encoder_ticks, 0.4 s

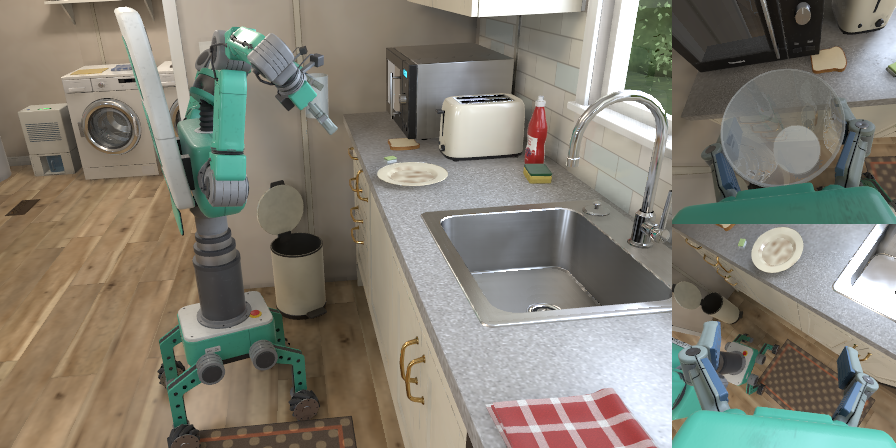R joints 170 -9 -88 100 49 -109 94, 230 -512 1201, 58 35 -73, 17 -93 -32, 116. L joints 151 50 69 120 88 67 63, 496 236 1129, 81 -14 -56, -17 -98 0, 97. Torso joints 125. Base. Camera -205 -1764 1525, 32 85 -42, 93 -37 -4
3986,1949,1041,3190,2603,809,3116,116,3767,2615,2837,3413,3045,2806,2766,97,125,0,0,2048

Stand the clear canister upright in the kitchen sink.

3977,1983,1047,3175,2607,818,3111,116,3760,2580,2840,3398,3046,2806,2780,87,125,3,-45,2018
